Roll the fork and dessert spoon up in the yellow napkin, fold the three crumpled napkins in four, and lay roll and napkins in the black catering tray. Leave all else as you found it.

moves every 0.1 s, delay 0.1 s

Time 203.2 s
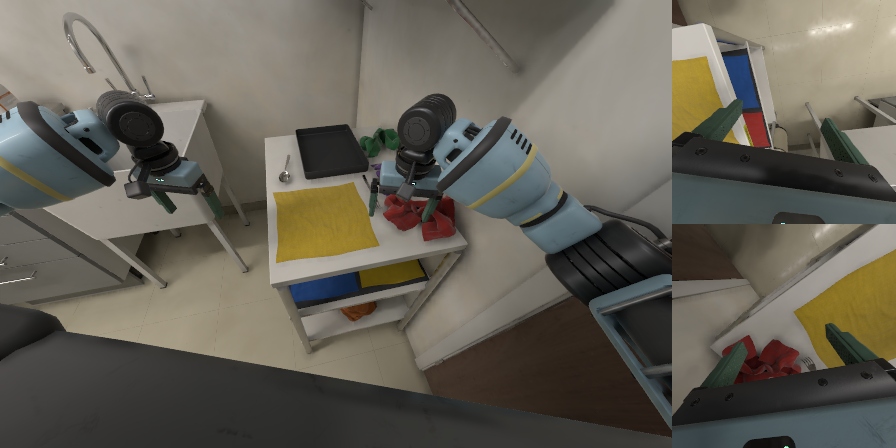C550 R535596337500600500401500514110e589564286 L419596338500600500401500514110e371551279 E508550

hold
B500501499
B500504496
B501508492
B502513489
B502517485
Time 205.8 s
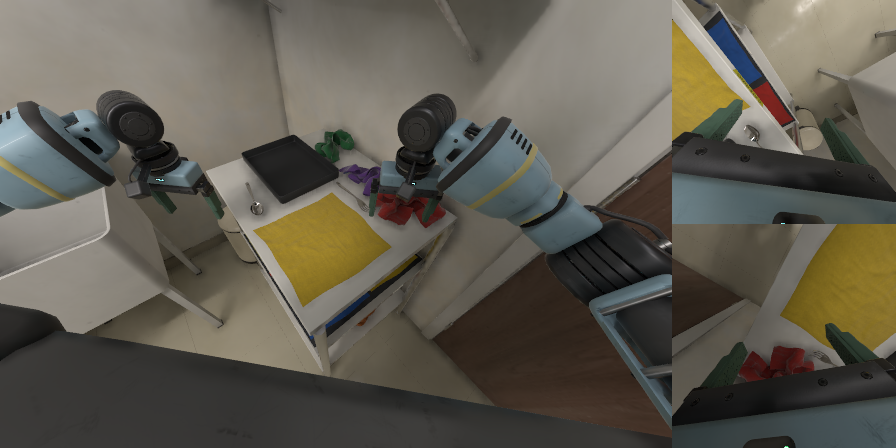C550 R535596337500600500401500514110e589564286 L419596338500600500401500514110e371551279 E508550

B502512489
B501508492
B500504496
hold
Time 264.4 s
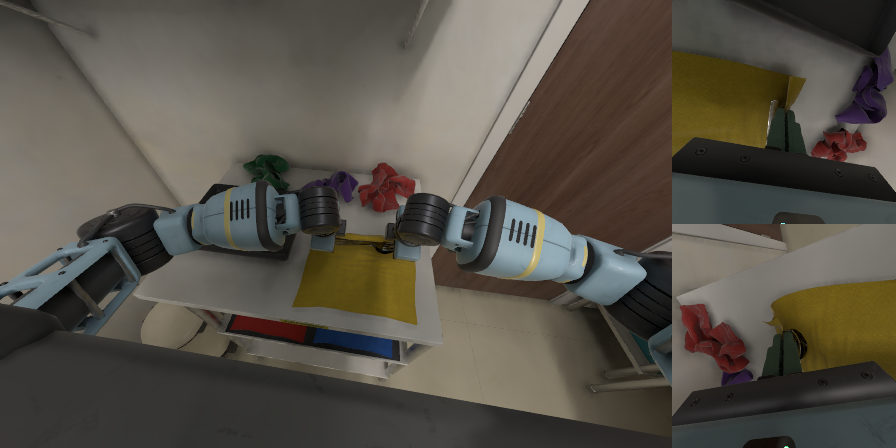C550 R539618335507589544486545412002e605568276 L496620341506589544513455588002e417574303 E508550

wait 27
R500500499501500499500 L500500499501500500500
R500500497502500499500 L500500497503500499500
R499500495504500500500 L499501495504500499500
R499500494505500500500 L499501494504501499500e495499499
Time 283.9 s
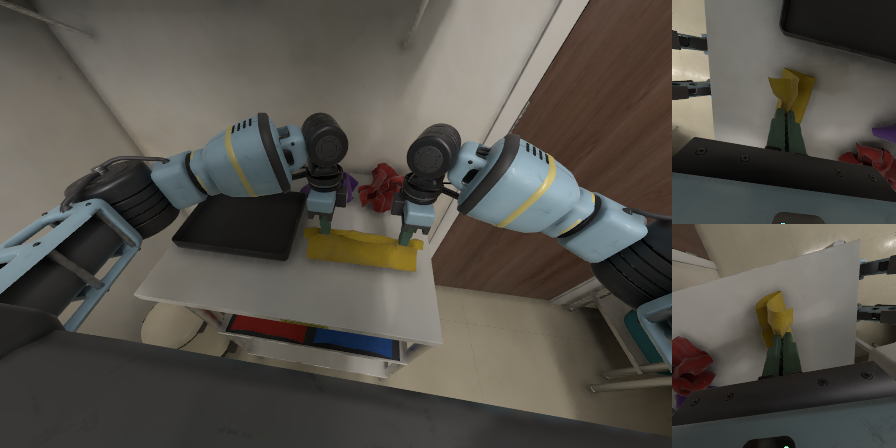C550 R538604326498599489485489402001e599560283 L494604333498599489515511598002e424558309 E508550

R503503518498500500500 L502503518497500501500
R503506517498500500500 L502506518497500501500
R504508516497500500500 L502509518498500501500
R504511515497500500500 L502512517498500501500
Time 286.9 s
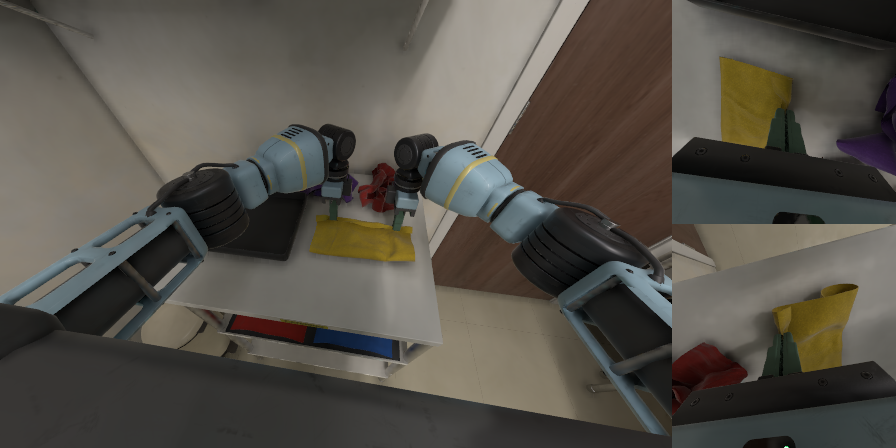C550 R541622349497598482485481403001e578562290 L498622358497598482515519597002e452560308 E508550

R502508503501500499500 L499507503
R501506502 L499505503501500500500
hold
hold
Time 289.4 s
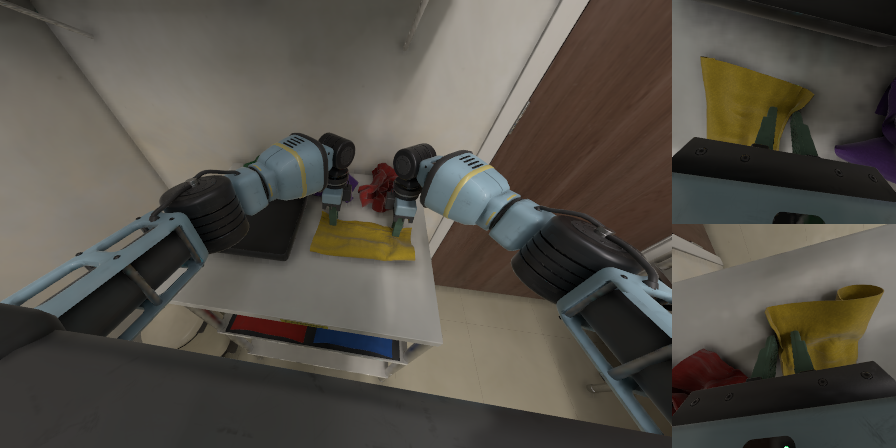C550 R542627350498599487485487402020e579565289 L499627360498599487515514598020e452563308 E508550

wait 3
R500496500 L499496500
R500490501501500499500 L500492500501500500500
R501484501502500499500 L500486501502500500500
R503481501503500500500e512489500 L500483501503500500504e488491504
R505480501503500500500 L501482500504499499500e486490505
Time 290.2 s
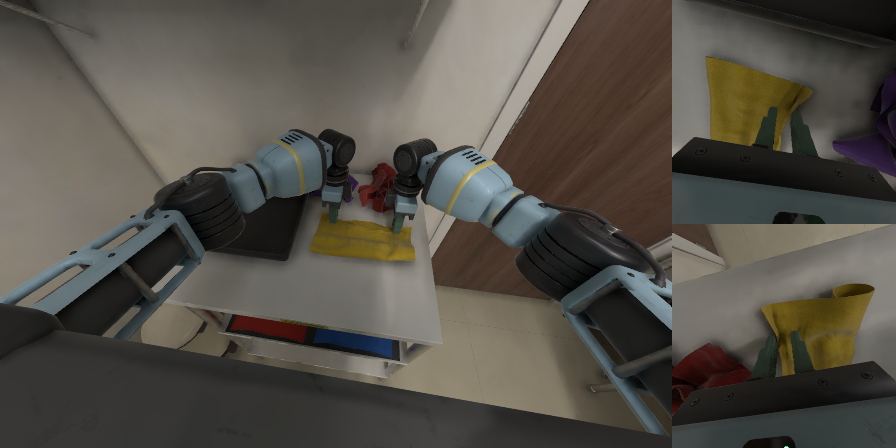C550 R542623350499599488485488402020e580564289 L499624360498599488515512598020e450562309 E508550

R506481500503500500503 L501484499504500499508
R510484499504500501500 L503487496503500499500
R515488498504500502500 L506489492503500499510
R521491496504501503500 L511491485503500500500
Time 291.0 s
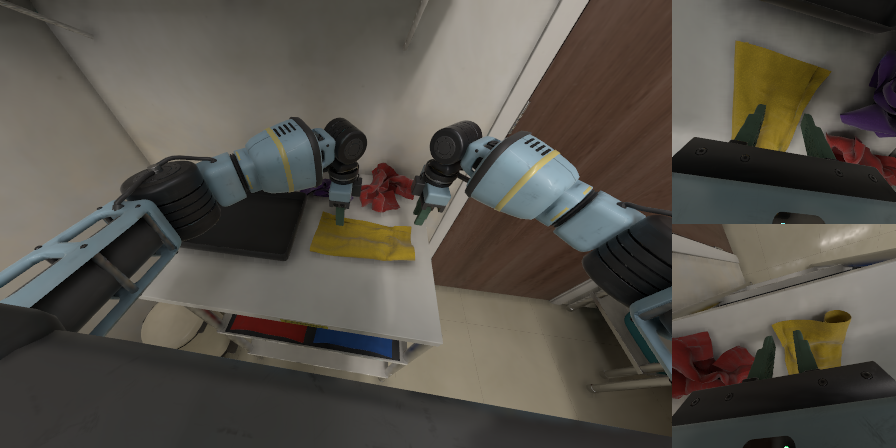C550 R555611349493600500484498401026e599560283 L505614352500600499515501599050e440558310 E508550

R516497497504500503500 L514502481500500500505
R514498497504500503500 L515505482
R513498498504500503503 L514507482500500500504
R510499499503500503500 L513508483
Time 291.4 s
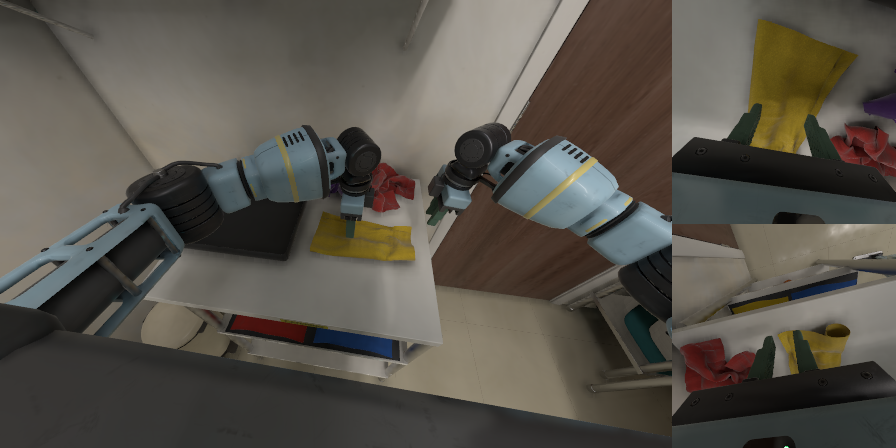C550 R562610348489599506484504401026e607561278 L511614343500600500515500599060e442560310 E508550

R508499499503500502500 L512508486e507502499
R505499499502500502500 L509507490
R503500499501500501500 L506504493
L503503496
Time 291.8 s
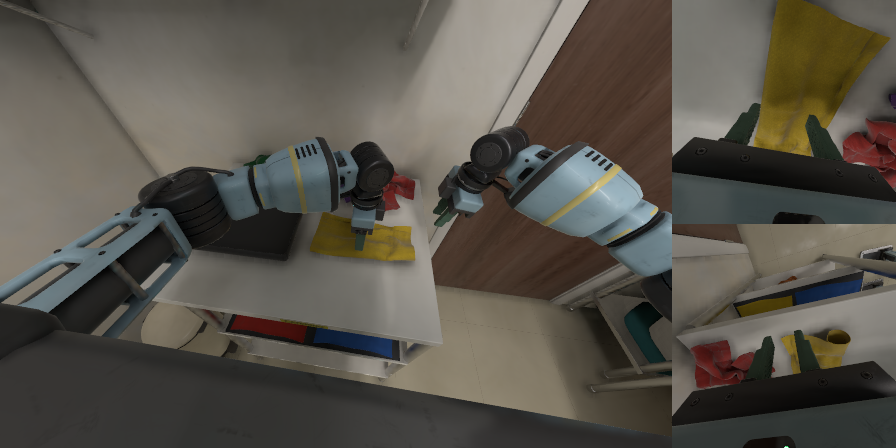C550 R566609348485598510484508402029e612561274 L516618337500600500515500599064e444562309 E508550

R500500500 L501501499
hold
hold
L500502500
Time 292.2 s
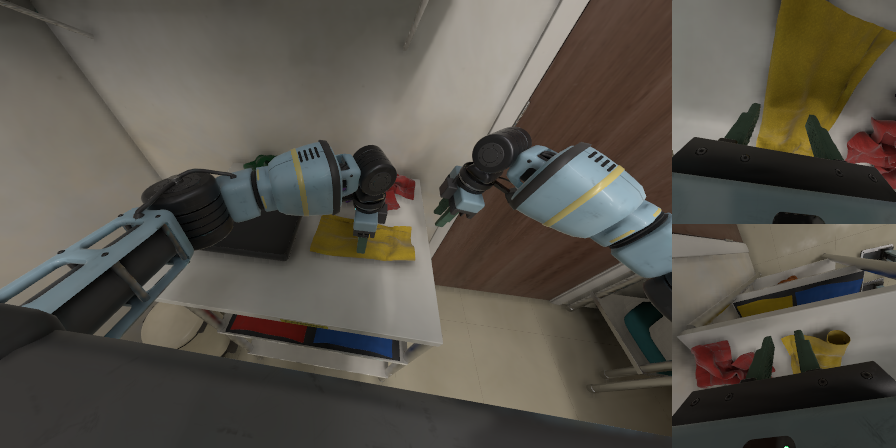C550 R566609347485598511484508402029e612561274 L517618336500600500515500599064e445562309 E508550

L500505500
L500508499
L500510499
L500512499
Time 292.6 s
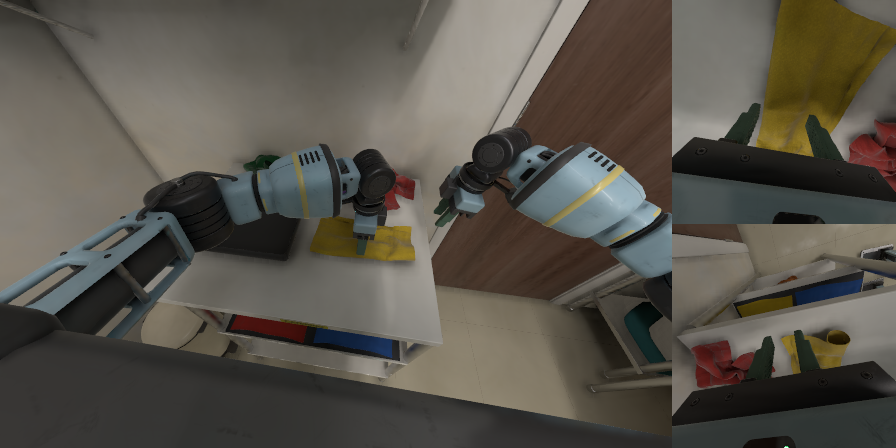C550 R566609347485598511484508402029e612561274 L517621336500600500515500599064e445563309 E508550

L500513498
L499513498
L499511499
L499508500
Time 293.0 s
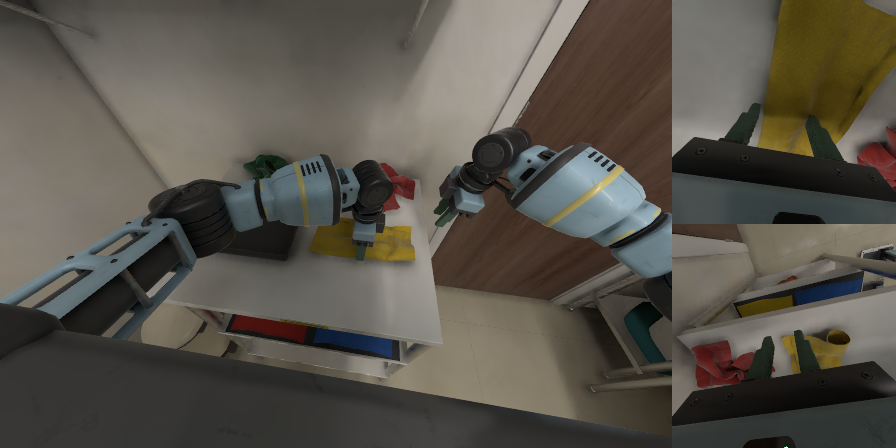C550 R566609347485598511484508402029e612561274 L517626335500600500515500599064e445566308 E508550

L500506500
hold
hold
hold
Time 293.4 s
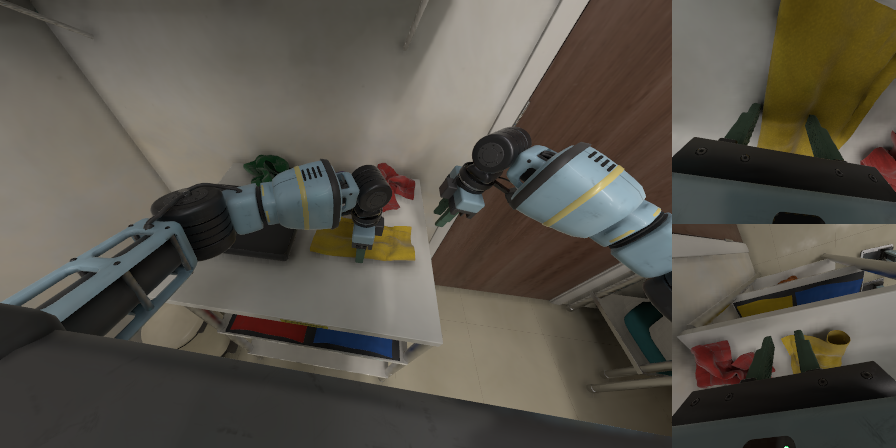C550 R566609347485598511484508402029e612561274 L517629335500600500515500599064e445568308 E508550

L500500500500501500497
hold
L500500500500500500497
hold
L500500500500500500497
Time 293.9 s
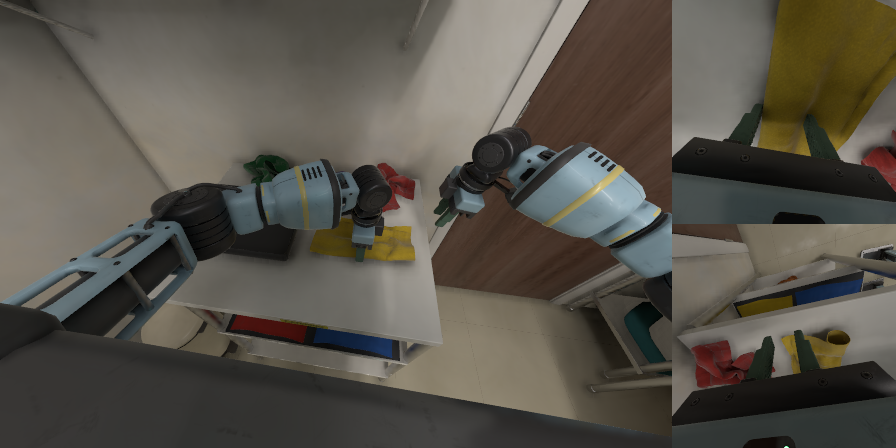C550 R566609347485598511484508402029e612561274 L517629335500600500516500599058e445568308 E508550

hold
L500500500500500500497
hold
L500500499500500500497
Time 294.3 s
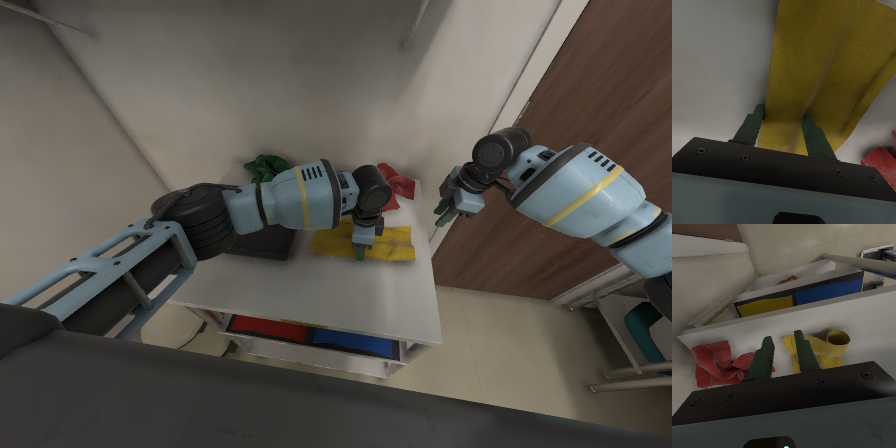C550 R566609347485598511484508402029e612561274 L517629335500600500516500599052e445568308 E508550

hold
L500500500500500500497
hold
L500500500500500500497
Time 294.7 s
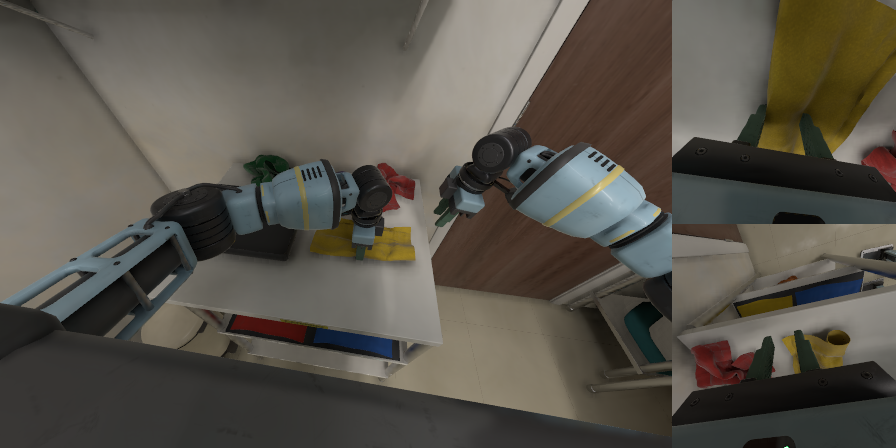C550 R566609347485598511484508402029e612561274 L517629335500600500516500599046e445568308 E508550

hold
L500500500500500500497
hold
L500500500500500500497
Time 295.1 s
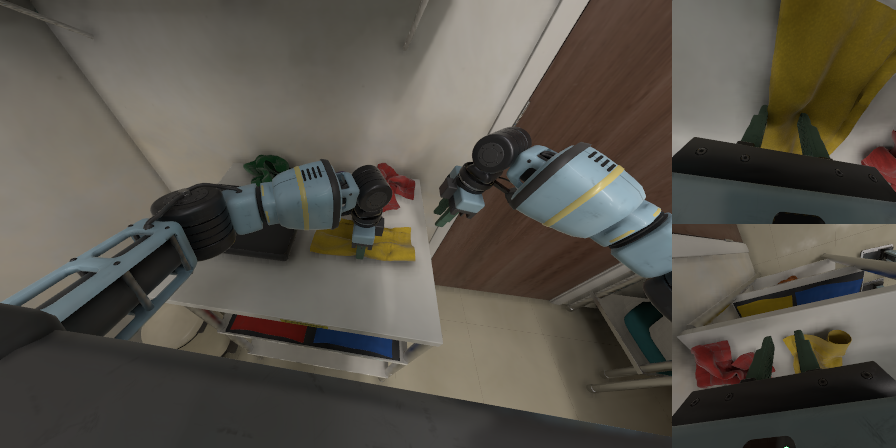C550 R566609347485598511484508402029e612561274 L517629335500600500516500599041e445568308 E508550

hold
L500500500500500500497
hold
L500500500500500500497
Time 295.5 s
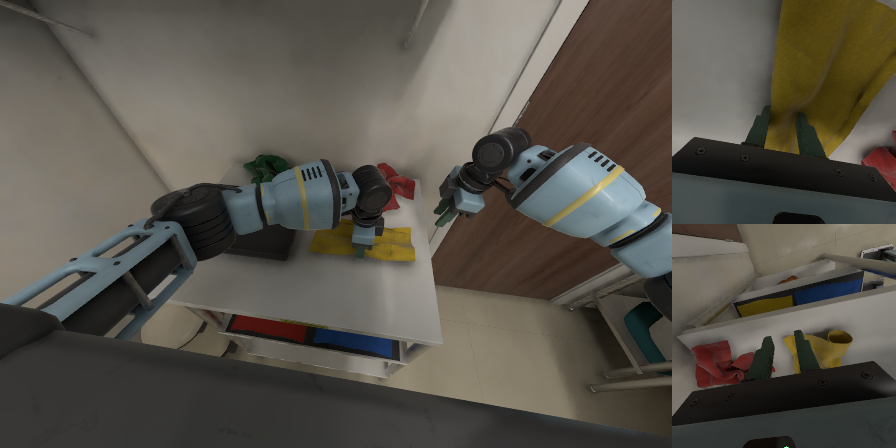C550 R566609347485598511484508402029e612561274 L517629335500600500516500599035e445568308 E508550

hold
L500500500500500500497
hold
L500500500500500500497
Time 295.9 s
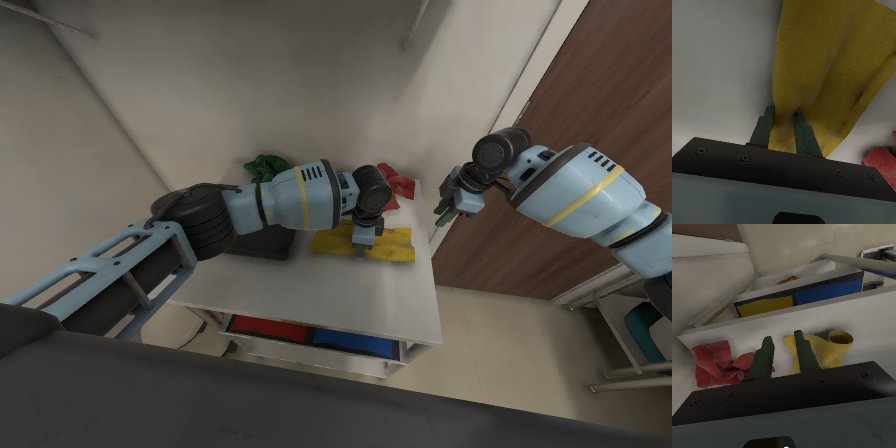C550 R566609347485598511484508402029e612561274 L517628335500600500516500599029e445568308 E508550

hold
L500500500500500500497
hold
L500500500500500500497
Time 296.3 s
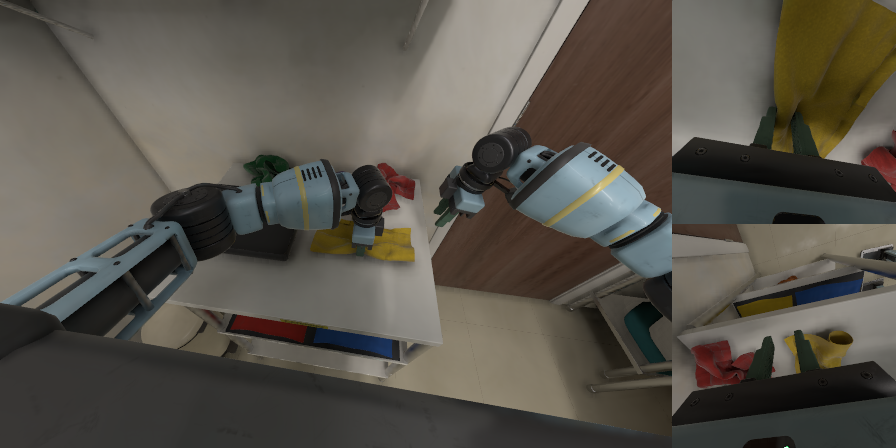C550 R566609347485598511484508402029e612561274 L517628335500600500516500599023e445568308 E508550

hold
L500500500500500500497
hold
L500500500500500500497
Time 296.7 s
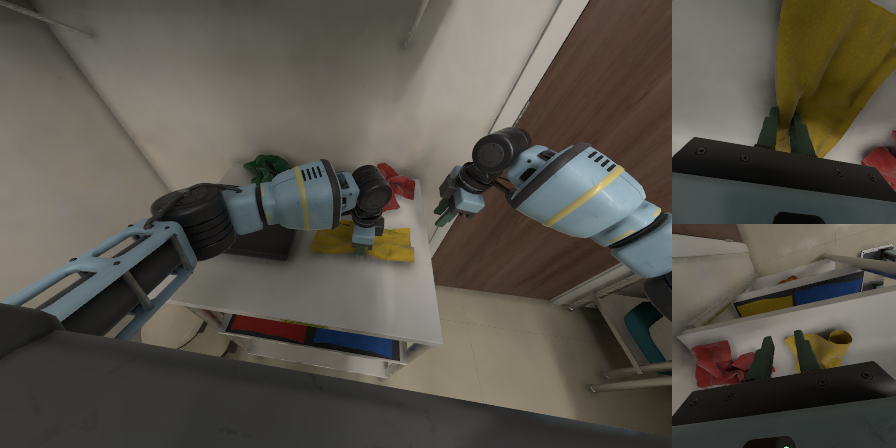C550 R566609347485598511484508402029e612561274 L517628335500600500516500599017e445568308 E508550

hold
L500500500500500500497
hold
L500500500500500500497
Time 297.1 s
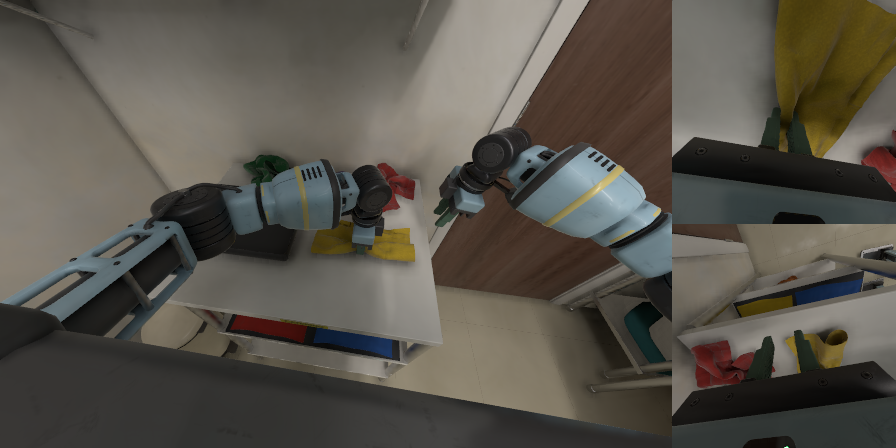C550 R566609347485598511484508402029e612561274 L517628335500600500516500599011e445568308 E508550

hold
hold
hold
L500498501
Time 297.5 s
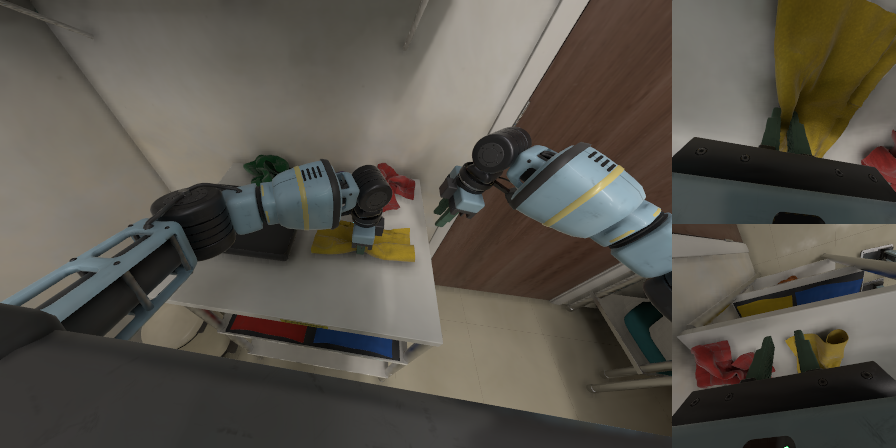C550 R566609347485598511484508402029e612561274 L517628335500600500516500599010e445568308 E508550

L500495502
L500491503501500499500
L500489503502500499500
L500486503
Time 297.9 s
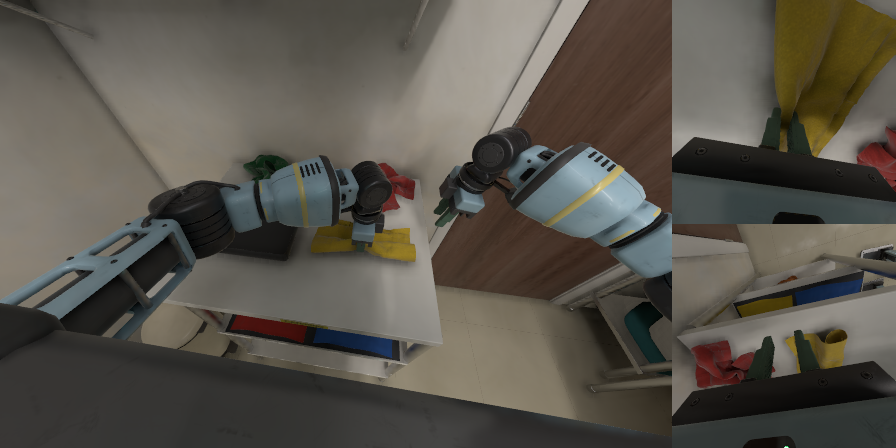C550 R566609347485598511484508402029e612561274 L517626336501600501515499599010e445567308 E508550

L501484502502500500500
L501484502502499500500
L500484502502499500500
L500484502504500499500e495489503
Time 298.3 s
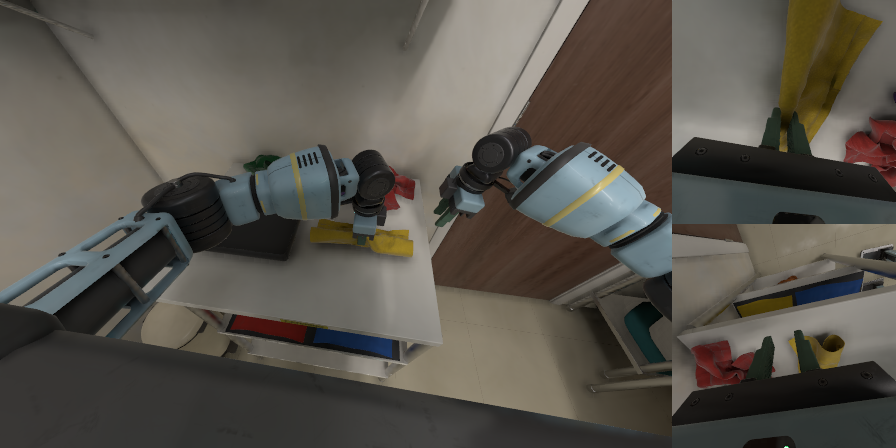C550 R566609347485598511484508402029e612561274 L517619337500600504515496599010e444564309 E508550

L500484501505500499500
L500483500506500499500
L500483500507500499500
L500484500507500499500
